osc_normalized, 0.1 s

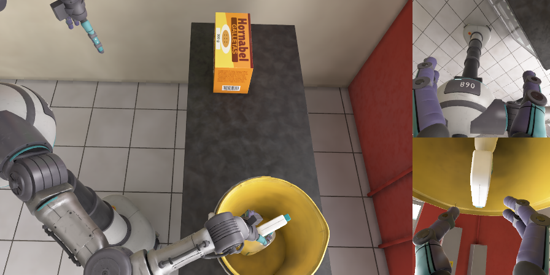R 312 -563 307, 56 -24 -79, 21 97 -15, 45, tips 0 -28 96, 8 28 97, -8 28 97. L 272 -45 565, 0 0 -100, 0 -100 0, 83, tips 0 50 96, 8 -49 97, -8 -49 97. Camera 100 -574 1077, 33 31 -89, 72 -70 2

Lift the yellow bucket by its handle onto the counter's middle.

[-0.015, 0.029, 0.015, -0.074, 0.050, 0.052, -0.16, 0.000, 0.010, 0.000, 0.000, -0.011, 0.000, 0.000, -0.011, 0.000, 0.000, 0.000, 0.000, 0.000, 0.000, 0.000, -1.00, 0.000, 0.000, 0.000, 0.000, 0.000, 0.000, 0.000, 0.000, 0.000]
